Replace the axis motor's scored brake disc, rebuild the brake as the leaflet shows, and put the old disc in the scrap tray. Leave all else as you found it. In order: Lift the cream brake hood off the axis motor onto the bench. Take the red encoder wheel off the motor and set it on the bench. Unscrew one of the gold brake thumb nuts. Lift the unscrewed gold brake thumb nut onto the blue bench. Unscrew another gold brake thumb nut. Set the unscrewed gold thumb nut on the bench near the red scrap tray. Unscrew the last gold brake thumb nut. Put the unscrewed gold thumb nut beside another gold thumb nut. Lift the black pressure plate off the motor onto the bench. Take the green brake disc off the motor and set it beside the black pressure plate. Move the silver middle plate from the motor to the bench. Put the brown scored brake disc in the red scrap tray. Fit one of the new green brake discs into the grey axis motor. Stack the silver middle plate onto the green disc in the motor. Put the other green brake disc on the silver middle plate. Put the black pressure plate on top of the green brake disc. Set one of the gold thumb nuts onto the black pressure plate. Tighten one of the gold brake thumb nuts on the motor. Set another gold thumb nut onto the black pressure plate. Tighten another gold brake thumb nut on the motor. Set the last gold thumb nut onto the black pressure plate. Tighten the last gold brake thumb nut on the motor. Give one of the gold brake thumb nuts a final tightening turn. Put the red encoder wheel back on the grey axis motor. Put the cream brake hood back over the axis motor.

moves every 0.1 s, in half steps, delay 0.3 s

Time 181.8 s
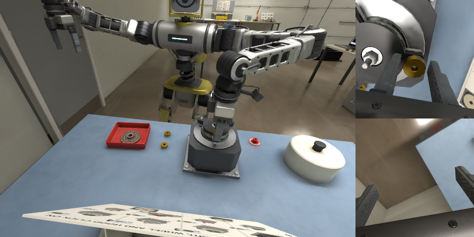C535 R382544438500600500590500457110e382521503 L533585351499600500488500401039e596523386

L500500500501380502500e501494502
L500500500501380502500
L498498501500382500500
L500500500502382499500
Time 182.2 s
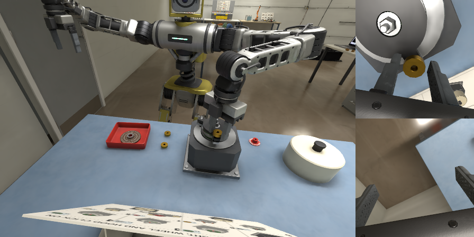C535 R382544438500600500590500457110e382521503 L533585351500600500570500429039e595522386

L500500500502380499500e497492499
L500500500500380500500
L500498500500380500500
L500500500500380500500e501494502
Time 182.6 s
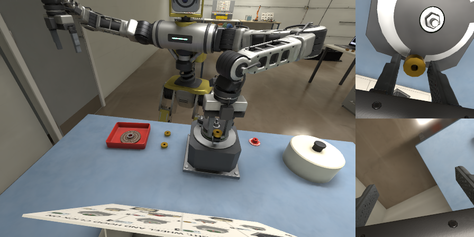C535 R382544438500600500590500457110e382521503 L533585351500600500600500499039e595521386

L500500500500380500500
L500500500500390500481
L500500500501432502500e498492501
L500500500500474500500
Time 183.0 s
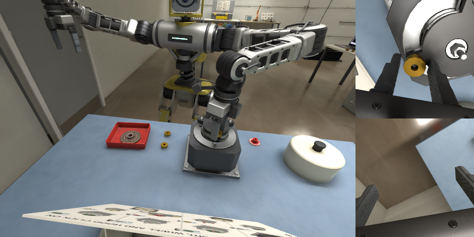C535 R382544438500600500590500457110e382521503 L533585351500600500554500584039e595520386

hold
hold
hold
L500500500500550500500
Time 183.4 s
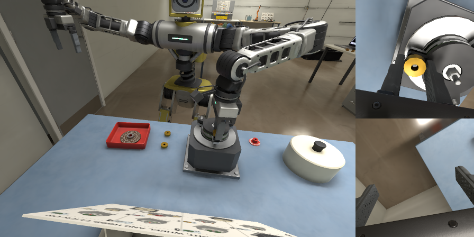C535 R382544438500600500590500457110e382521503 L533584351499600500504500600029e595518386

L500500500500600500500
L500500500500618500500
L500500500498620501500e503504501
L500500500498620501500
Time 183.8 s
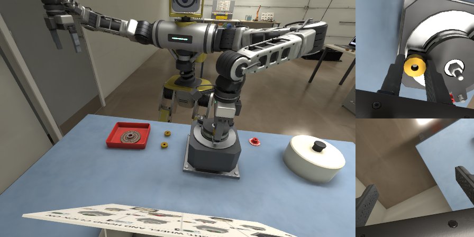C535 R382544438500600500590500457110e382521503 L533585351500600500517500598029e595519386

L500500500500620500500
L500500500500620500500e500502500
L500500500498620501500
L500500500498620501500
